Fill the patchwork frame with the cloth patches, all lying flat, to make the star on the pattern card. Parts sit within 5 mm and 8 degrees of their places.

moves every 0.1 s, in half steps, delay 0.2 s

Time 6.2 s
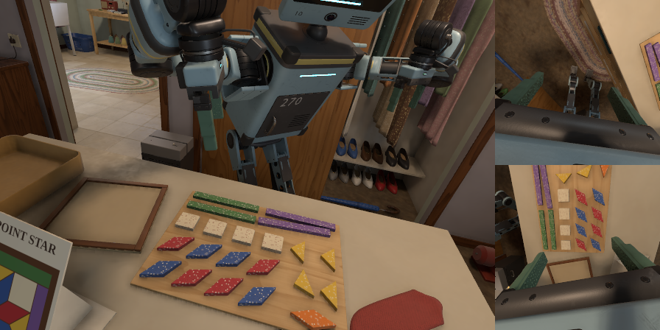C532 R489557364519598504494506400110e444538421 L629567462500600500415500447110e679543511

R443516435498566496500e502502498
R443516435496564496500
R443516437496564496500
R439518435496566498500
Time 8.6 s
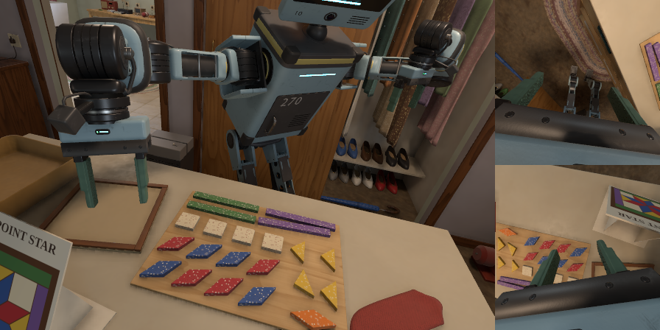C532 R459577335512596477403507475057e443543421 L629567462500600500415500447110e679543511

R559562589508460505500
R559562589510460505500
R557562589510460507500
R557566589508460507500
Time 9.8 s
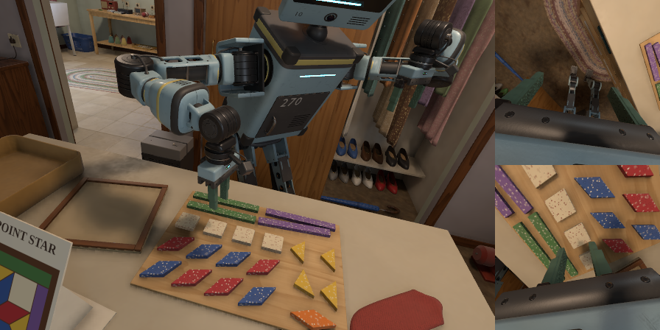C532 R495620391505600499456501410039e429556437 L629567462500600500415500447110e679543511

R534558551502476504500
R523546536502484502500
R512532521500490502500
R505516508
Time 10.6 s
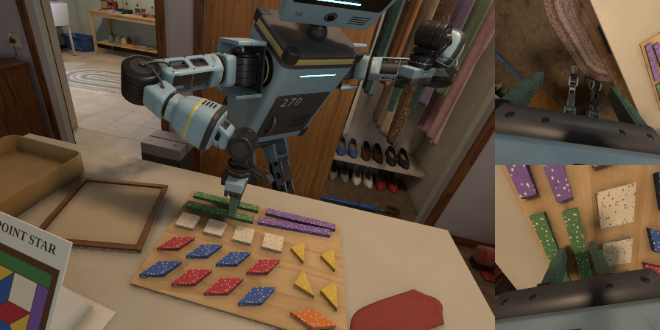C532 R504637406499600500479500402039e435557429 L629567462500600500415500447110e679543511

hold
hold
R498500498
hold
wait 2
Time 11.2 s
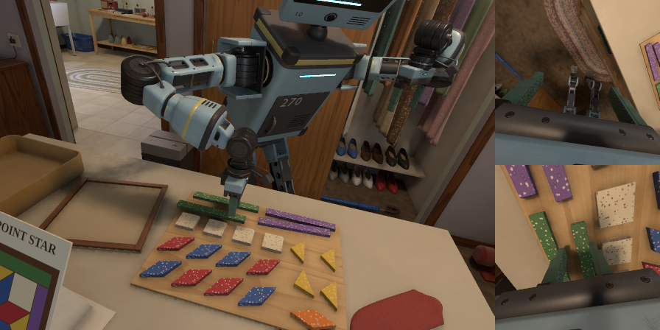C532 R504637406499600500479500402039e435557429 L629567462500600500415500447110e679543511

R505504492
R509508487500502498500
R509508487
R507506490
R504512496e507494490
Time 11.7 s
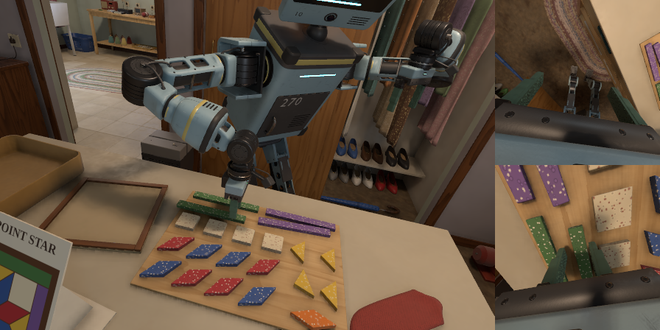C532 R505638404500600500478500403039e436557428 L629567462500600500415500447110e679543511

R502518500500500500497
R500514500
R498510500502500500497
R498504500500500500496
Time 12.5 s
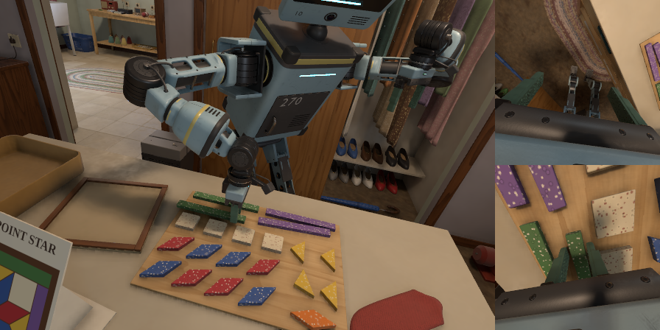C532 R505642403500600501477501403032e438556425 L629567462500600500415500447110e679543511

R500500500500500500497
hold
R500500500500500500497
hold
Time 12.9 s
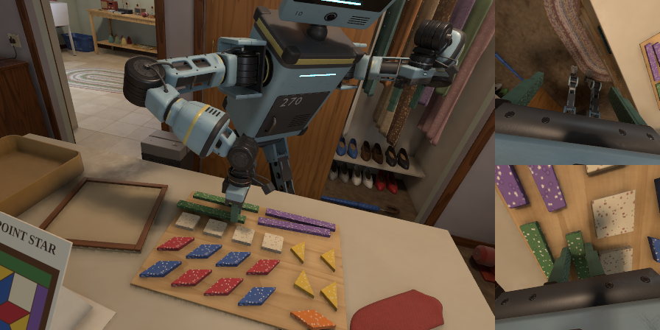C532 R505642403500600501477501403026e438556425 L629567462500600500415500447110e679543511

R500500500500500500497
hold
R500500500500500500497
R500500500500500500497
R500500500500500500497
R500500500500500500497
R500500500500500500497
R500500500500500500515
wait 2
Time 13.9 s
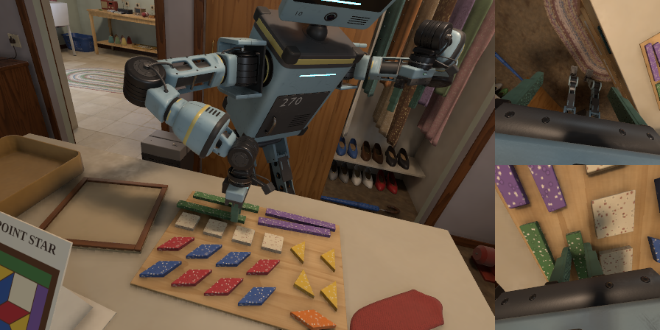C532 R505642403500600501477501403023e438556425 L629567462500600500415500447110e679543511

hold
R500496500
R500482500
R500470500
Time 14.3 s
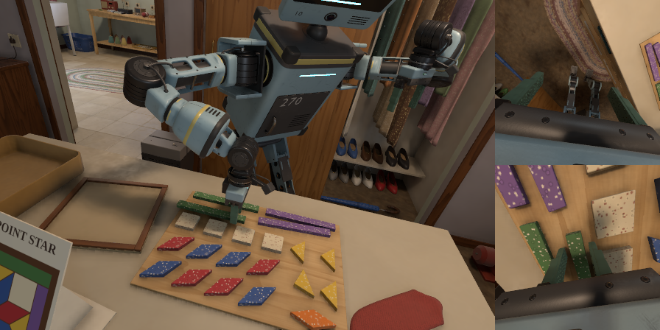C532 R505642403500600501477501403038e438556425 L629567462500600500415500447110e679543511

R500478500
hold
R500500500
hold
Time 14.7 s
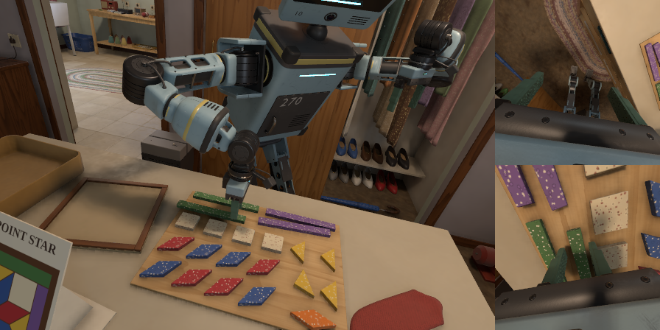C532 R505638403500600501477501403038e437556427 L629567462500600500415500447110e679543511

R498500502
R488500503
R473502506
R465504507
R465506509
R475504506
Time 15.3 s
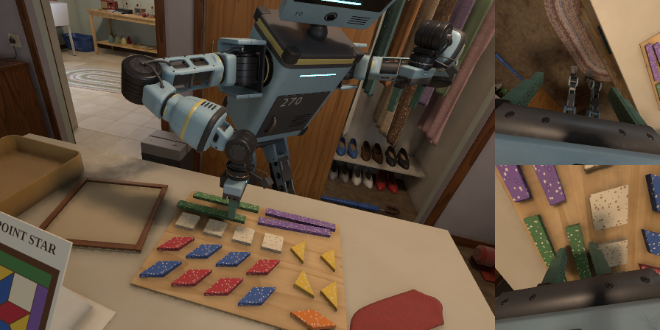C532 R503638404500600501477501403038e435556429 L629567462500600500415500447110e679543511

R486504503
R494510500
R498518500500500500497
R500516500500500500497
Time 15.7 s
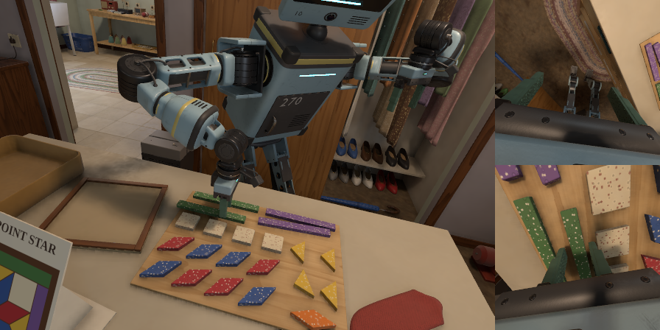C532 R497639405500600501477501403038e431557434 L629567462500600500415500447110e679543511

R500510500500500500497
hold
R500500500
R500500500500500500497
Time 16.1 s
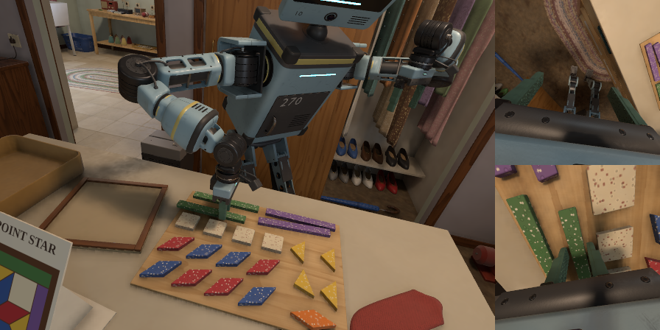C532 R497642405500600501477501403032e431557433 L629567462500600500415500447110e679543511

R500500500500500500497
R500500500500500500497
hold
R500500500500500500497
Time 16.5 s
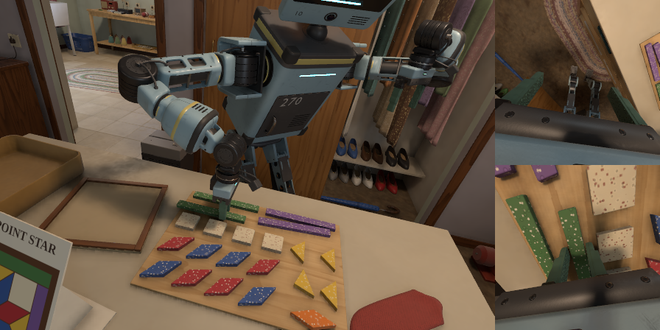C532 R497642405500600501477501403029e431557433 L629567462500600500415500447110e679543511

hold
R500500500500500500497
hold
R500500500500500500497
R500500500500500500497
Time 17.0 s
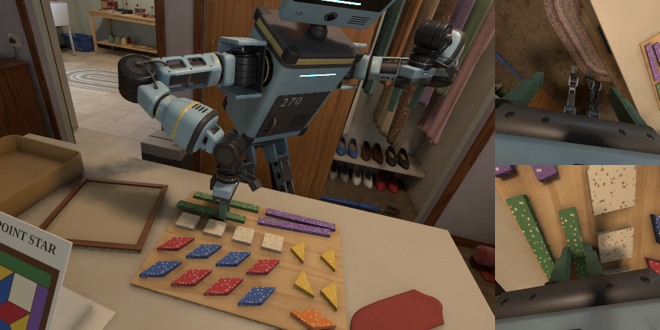C532 R497642405500600501477501403023e431557433 L629567462500600500415500447110e679543511

R500500500500500500497
R500500500500500500497
R500500500500500500497
R500496500500500500497
R500482500500500500497
R496468502500500500497
R477468508500498500497
R455474515500496500497
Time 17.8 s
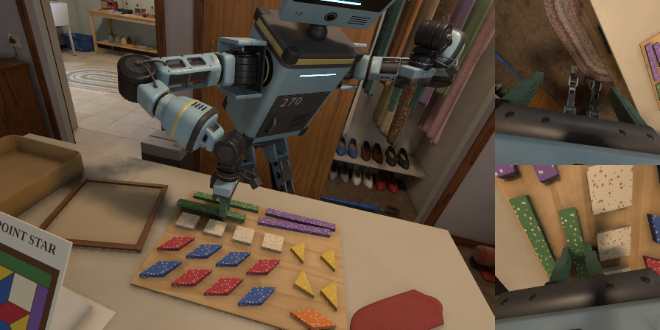C532 R497639405500600500478501403023e431557434 L629567462500600500415500447110e679543511

R428478523500494500497e453520591
R409480529500492500497
R399488534500490500497
R393496538502490502497
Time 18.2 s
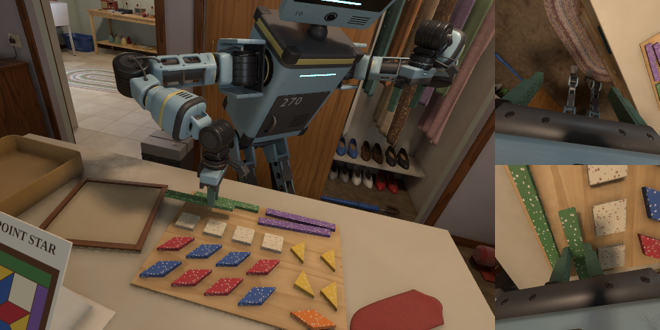C532 R485634409501600500481500402023e423559446 L629567462500600500415500447110e679543511

R391500536502490502497e477510619
R391500536500490502497e487504613
R393500536500490502497e494496604
R393500536502490502497e499488590
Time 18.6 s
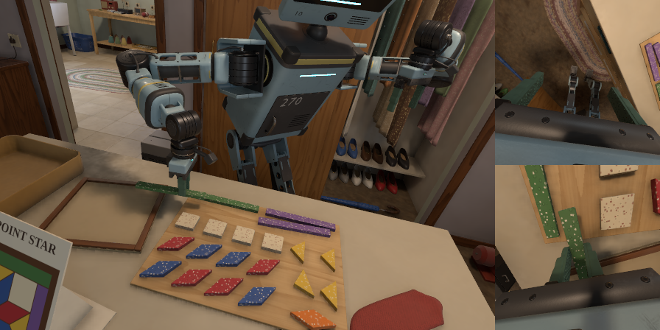C532 R463633416501600500489501401023e416562472 L629567462500600500415500447110e679543511

R397504534502490500497e504490581
R403508533500490500497e507490567
R418512526500492502497e506494547
R434514521500494502500e506496531
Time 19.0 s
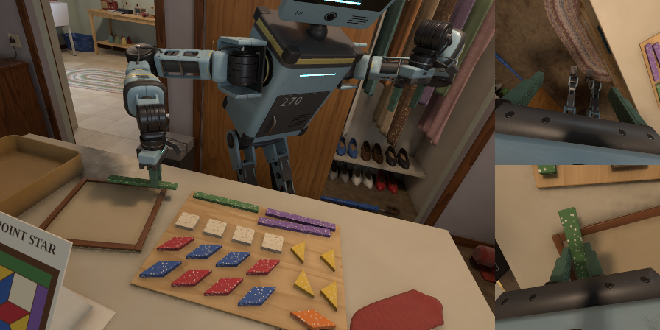C532 R441634423501600501496501400023e415561493 L629567462500600500415500447110e679543511

R459516515502496500497e505504516
R477510508500498500497e503504508
R490504503500500502497
R496502502500500502497
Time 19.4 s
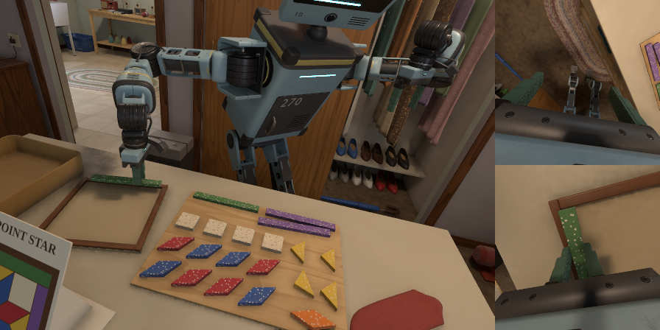C532 R428637427501600501500501400023e417560500 L629567462500600500415500447110e679543511

R500502500500500500497
R500500498500500500497
R500500498500500500497
R500502498500500500497
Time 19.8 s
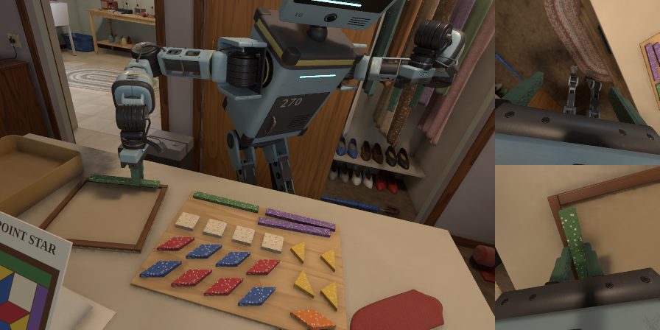C532 R428637427501600500500500400023e417560501 L629567462500600500415500447110e679543511

R500504496500500500497
R500504496500500500497
R498502496500500500497
R500502498500500500497
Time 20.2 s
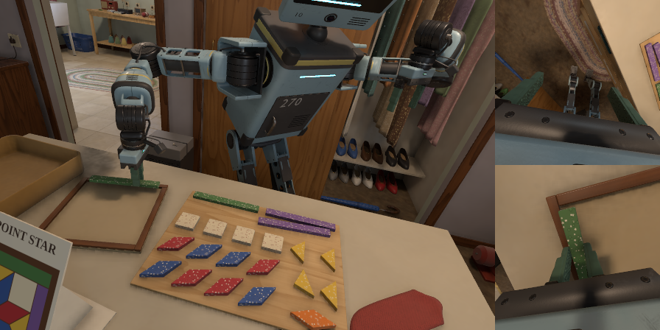C532 R428638427501600500500500400023e417560500 L629567462500600500415500447110e679543511

R500506500
R500516500500500500497e497488490
R500524500e495480486
R502518502e497486490
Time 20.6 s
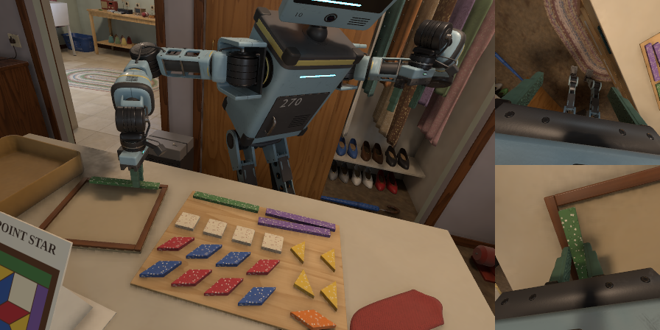C532 R427639426501600500500500400023e417560500 L629567462500600500415500447110e679543511

R504508502
hold
hold
R500500500
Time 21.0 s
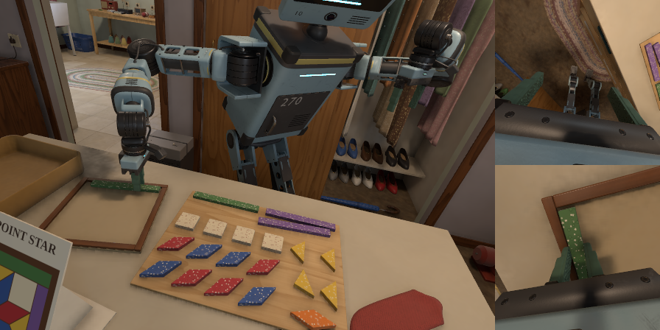C532 R428642427501600500500500400023e416558497 L629567462500600500415500447110e679543511

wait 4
R500500502500500500497
R500500502500500500497
hold
hold
hold
R500500500500500500497
R500500500500500500497
R500500500500500500497
R500500500500500500497
R500500500500500500506
hold
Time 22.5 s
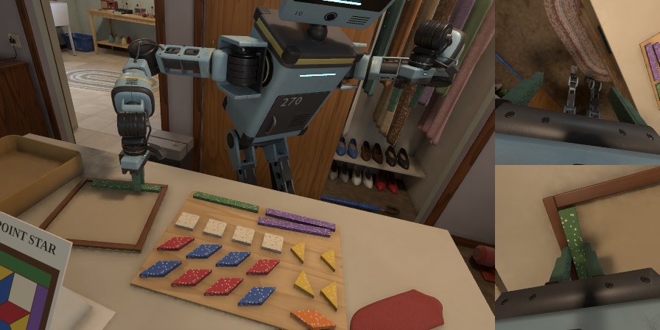C532 R428642427501600500500500400023e416558498 L629567462500600500415500447110e679543511

hold
hold
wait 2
R500482500
R504466498500500500503
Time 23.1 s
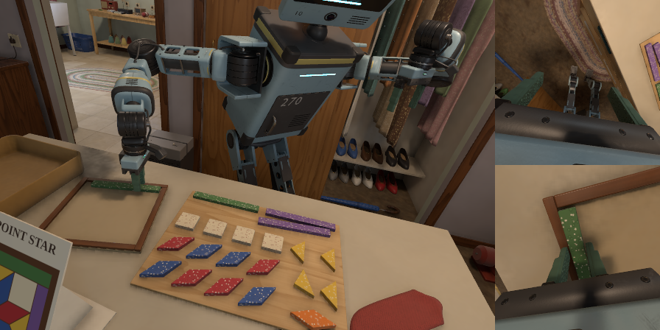C532 R428642427501600500500500400029e416558498 L629567462500600500415500447110e679543511

R527468494
R553478488500502500500e497498488
R580482480e494504469
R598484473500504500500e494510447
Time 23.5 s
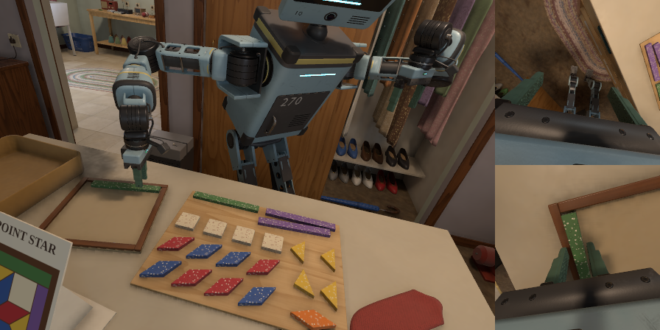C532 R432636426501600500500500400032e416556498 L629567462500600500415500447110e679543511

R613490471e494510427
R619498471500504500500e497514413
R621500471498504500500e504512398
R621500471e511506386
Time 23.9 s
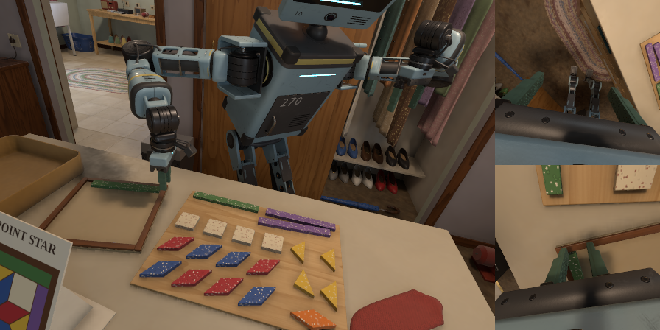C532 R453634421501600501497501400032e415557487 L629567462500600500415500447110e679543511

R623500471500504498500e520504375
R623500471500504498500
R623500471500504498500
R622500473
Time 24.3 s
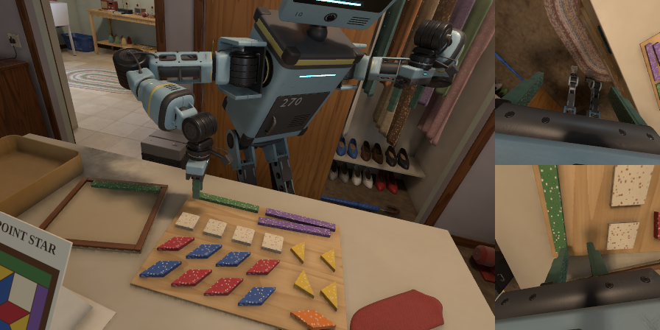C532 R479633415500600500495500400032e417559463 L629567462500600500415500447110e679543511

R622500473500504498500
R621500471
R621500471498504498500e601482389
R623498471
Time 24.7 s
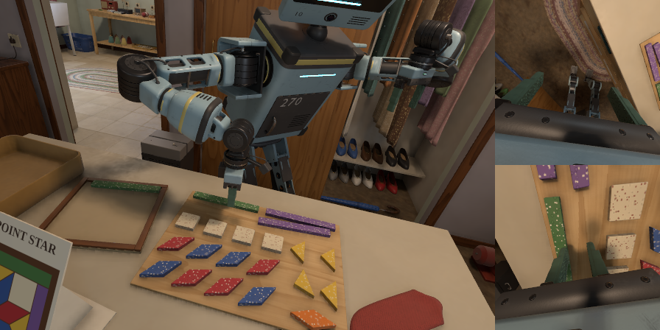C532 R505633410500600501492501400032e431557434 L629567462500600500415500447110e679543511

R621498471500502500500
R620500475502504500500
R616504475
R606508476498502498500
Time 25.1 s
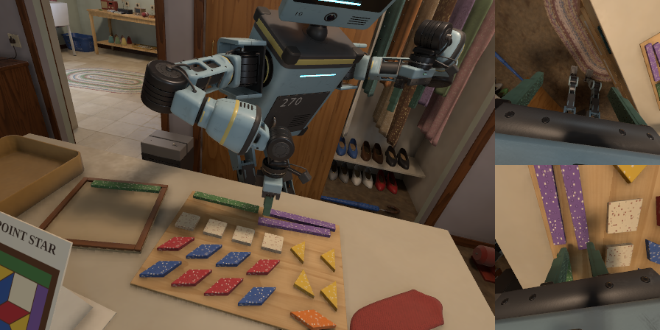C532 R530633404500600501490501401032e454554412 L629567462500600500415500447110e679543511

R590512479498502498500
R571516483
R547516490500502500500
R527512494e529500494
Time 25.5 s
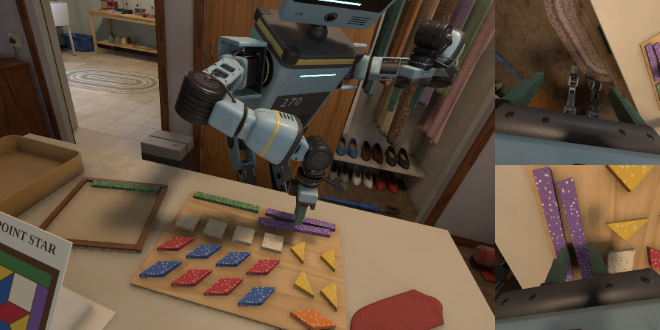C532 R552635399500600500488500401032e477555403 L629567462500600500415500447110e679543511

hold
R504500498
hold
hold
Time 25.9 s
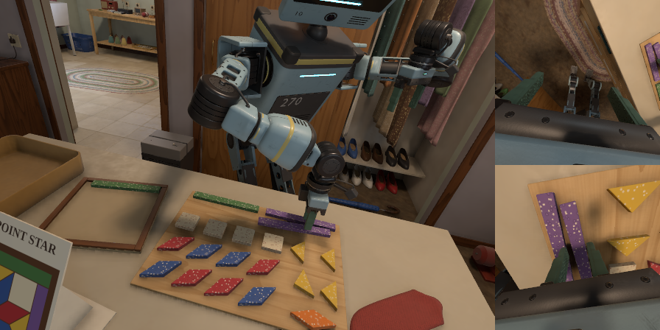C532 R557637398500600500487500401032e484555401 L629567462500600500415500447110e679543511

R483502493500500500506
R467504483
R460508479
R460510479
R469508486
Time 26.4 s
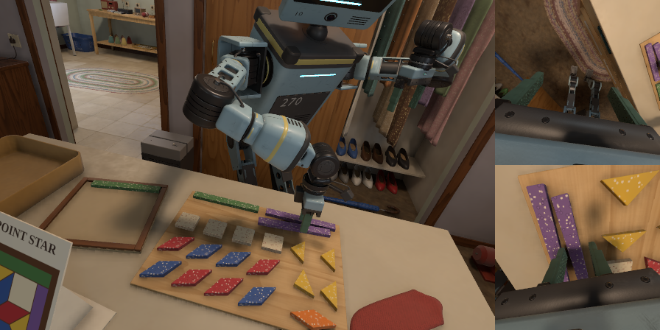C532 R553638396500600500487500401038e481556401 L629567462500600500415500447110e679543511

R483506491
R494508496
R498512498
hold
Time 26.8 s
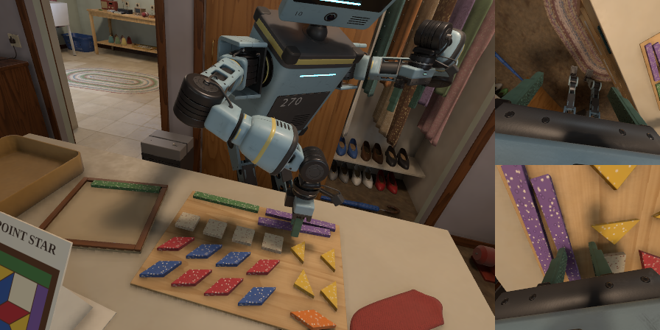C532 R547640393500600500487500401038e476556403 L629567462500600500415500447110e679543511

hold
hold
R502502502
R504504504
R508506503502500498500
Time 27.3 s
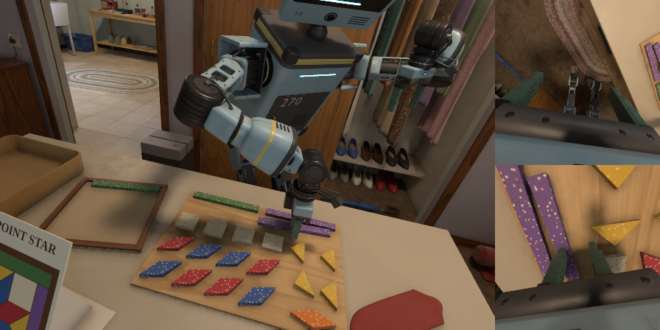C532 R547641393500600500487500401038e476557403 L629567462500600500415500447110e679543511

R510504499
R510504495500500500500
R511504493
R508504495
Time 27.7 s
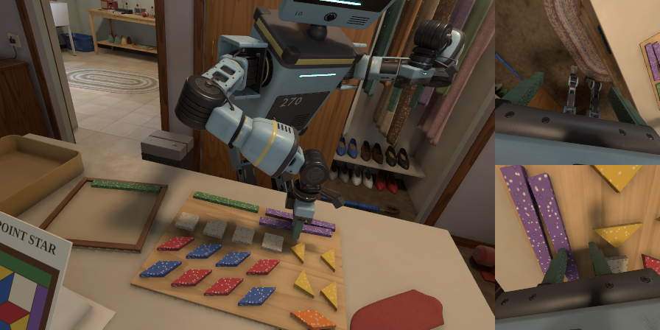C532 R549641393501600501487501401038e477557403 L629567462500600500415500447110e679543511

R511502493
R509502493
hold
hold
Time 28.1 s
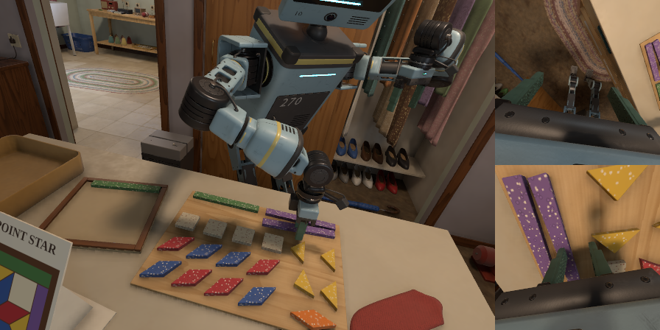C532 R551641392500600501487501401038e479558402 L629567462500600500415500447110e679543511

hold
R502494500
R504486500
R513486507
R527490514
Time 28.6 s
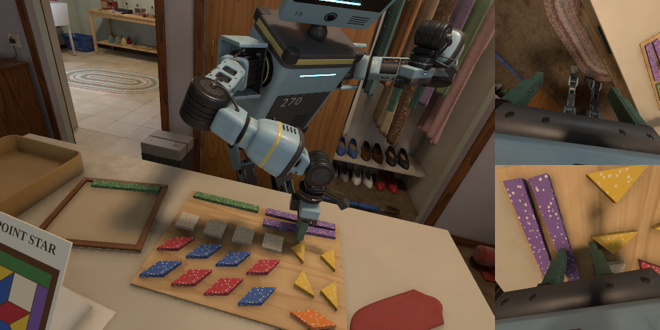C532 R551640392500600501487501401038e480557402 L629567462500600500415500447110e679543511

R535494519
R535494521
R527498516
R515500509
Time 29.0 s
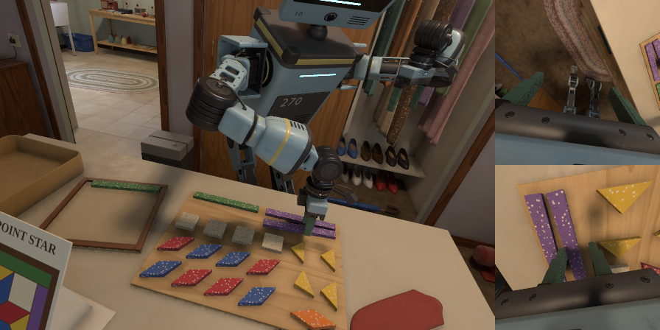C532 R557638395501600501487501401038e483557401 L629567462500600500415500447110e679543511

R506500502
hold
hold
R474496504498500500496
R447492508
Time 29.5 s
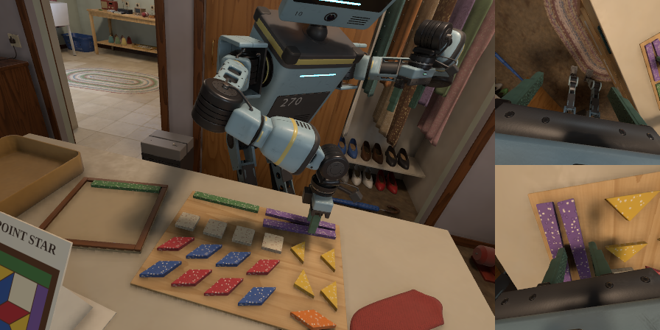C532 R560638396500600501487501401038e487557401 L629567462500600500415500447110e679543511

R431494509
R433500509500498500500e434492517
R451504506e457492513
R472504504
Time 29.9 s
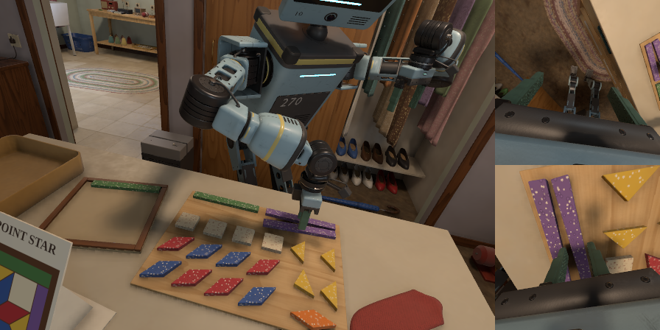C532 R550637398501600500487500401034e477556402 L629567462500600500415500447110e679543511

hold
R496500502
hold
R500500500
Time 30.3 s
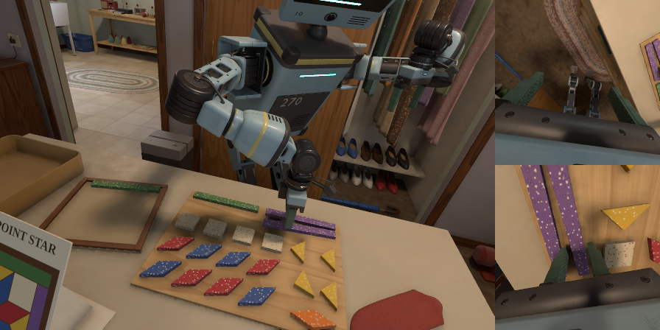C532 R543637398501600500488500401034e471555404 L629567462500600500415500447110e679543511

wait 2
R514488497500500500497
R533476494
R551470492
R561474493502502502500
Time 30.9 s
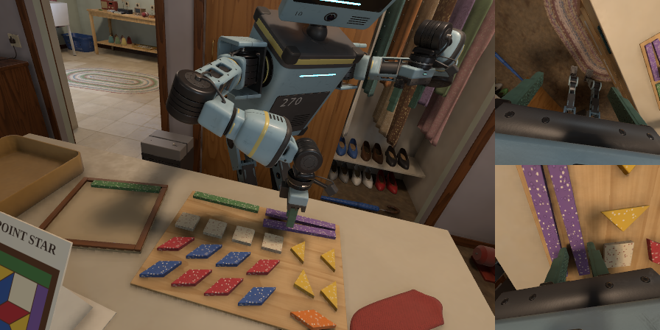C532 R545636398501600500488500401031e471555404 L629567462500600500415500447110e679543511

R557482492
R545494493
R528500496
R516500499
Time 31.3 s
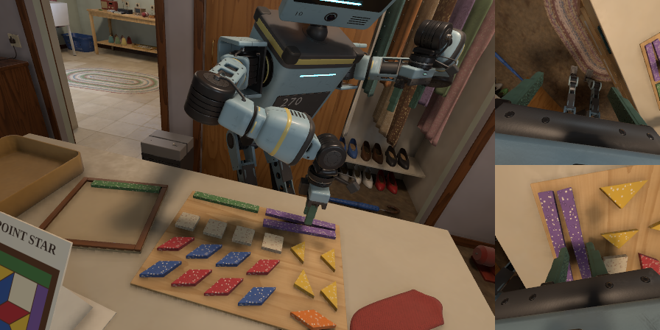C532 R557631397499600501487501401031e482553401 L629567462500600500415500447110e679543511

R506500498
hold
hold
R500500500
